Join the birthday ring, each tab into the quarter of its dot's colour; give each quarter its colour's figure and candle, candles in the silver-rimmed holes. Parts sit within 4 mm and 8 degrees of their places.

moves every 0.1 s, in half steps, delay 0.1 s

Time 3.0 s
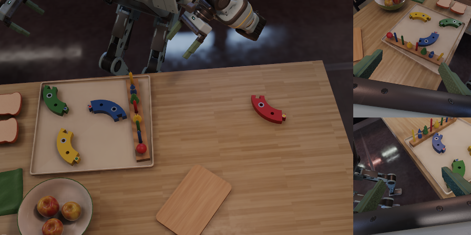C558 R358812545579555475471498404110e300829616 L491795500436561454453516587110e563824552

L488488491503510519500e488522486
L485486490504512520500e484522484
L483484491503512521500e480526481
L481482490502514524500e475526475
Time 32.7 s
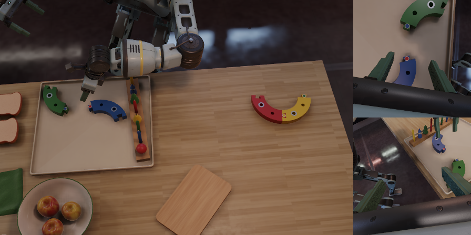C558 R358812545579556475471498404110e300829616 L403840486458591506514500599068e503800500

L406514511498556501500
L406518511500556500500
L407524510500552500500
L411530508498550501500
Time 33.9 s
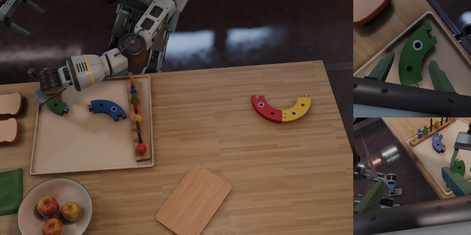C558 R358812545579555475471498404110e300829616 L369856490471591531574500567068e452808509

L500506500
L501518497
L502534499
L502542499
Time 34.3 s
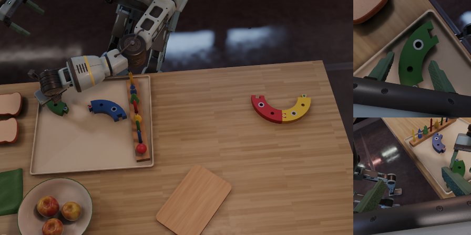C558 R358812545579555475471498404110e300829616 L369859490471591531574501567068e452809509

L502538499501500502500
L500524500
L500512500
hold
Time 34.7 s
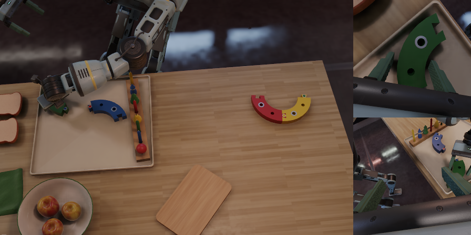C558 R358812545579556475471498404110e300829616 L369866490470590531574501567068e452813509

hold
L500500500500500500475
hold
hold
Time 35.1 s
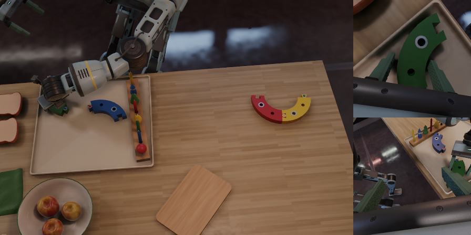C558 R358812545579555475471498404110e300829616 L369866490470590531574501567058e452813509

hold
hold
hold
L500486500500500500490
L502466499
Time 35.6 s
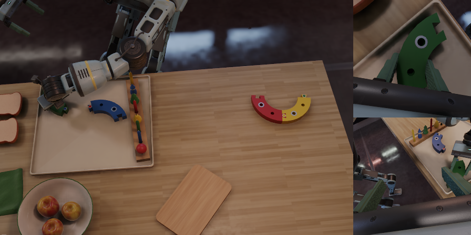C558 R358812545579555475471498404110e300829616 L369866490471590531574501567051e452813509

L512438498500494500500
L527420499499488498500
L554416498499480498500e581458464
L575426499502472499500e605462462
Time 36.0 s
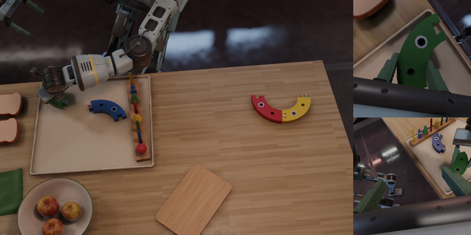C558 R358812545579555475471498404110e300829616 L373852490469591529570501572051e458808506

L590442498502464499500
L595456498502462499500
L598470499502462499500
L599478498501462497500
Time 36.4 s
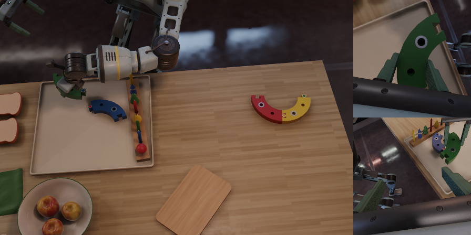C558 R358812545579555475471498404110e300830616 L392840489463591520548500588051e482801500

L598484496501462497500
L598488496502462499500
L599492498503462498500
L599494498503462496500
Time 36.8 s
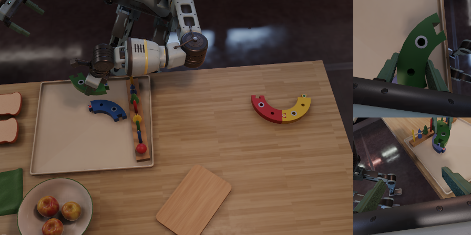C558 R358812545579555475471498404110e300830616 L413837489460591510522499598051e506800501

L600498495501460497500e597492535
L598500496502462499500e594492542
L599500498502462499500e593496549
L600500499502462499500e584498552
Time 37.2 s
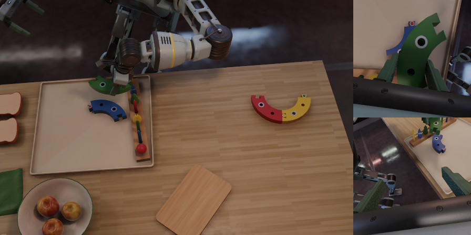C558 R358812545579555475471498404110e300830616 L435837488459591499492498600051e527799508

L598500500502462499500e583496559
L598498500501462497500e575500561
L598498500501462497500e574500567
L598502503503462498500
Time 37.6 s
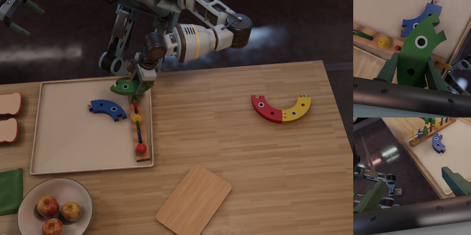C558 R358812545579555475471498404110e300830616 L456836488462592488464497593051e546798521

L600500504502460499500
L599500505502462499500
L597500506502462499500
L598498507502462499500
